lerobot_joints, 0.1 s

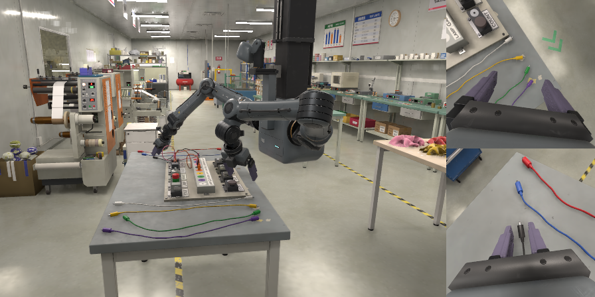R joints -43 128 -18 81 -18 -2 -8, 474 -776 859, 34 -51 -79, -83 -56 0, 33. L joints 129 52 -116 127 -69 50 -157, 307 182 1000, -41 -28 -87, -57 82 0, 94. Torso joints 308. Base. Camera 815 1298 1408, -35 -91 -24, -93 36 1
{"right_j1.pos": -42.9, "right_j2.pos": 128.4, "right_j3.pos": -18.3, "right_j4.pos": 80.9, "right_j5.pos": -18.0, "right_j6.pos": -2.3, "right_j7.pos": -7.7, "right_grip.pos": 35, "left_j1.pos": 128.8, "left_j2.pos": 52.5, "left_j3.pos": -116.2, "left_j4.pos": 127.2, "left_j5.pos": -68.5, "left_j6.pos": 49.8, "left_j7.pos": -156.5, "left_grip.pos": 100, "t1.pos": 307.8, "forward.pos": 0.0, "left.pos": 0.0, "turn_left.pos": 0.0}

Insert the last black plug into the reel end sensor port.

{"right_j1.pos": -44.2, "right_j2.pos": 128.0, "right_j3.pos": -17.7, "right_j4.pos": 80.4, "right_j5.pos": -17.5, "right_j6.pos": -2.1, "right_j7.pos": -8.1, "right_grip.pos": 35, "left_j1.pos": 128.8, "left_j2.pos": 52.5, "left_j3.pos": -116.2, "left_j4.pos": 127.2, "left_j5.pos": -68.5, "left_j6.pos": 49.8, "left_j7.pos": -156.6, "left_grip.pos": 100, "t1.pos": 307.7, "forward.pos": 0.0, "left.pos": 0.0, "turn_left.pos": 0.0}
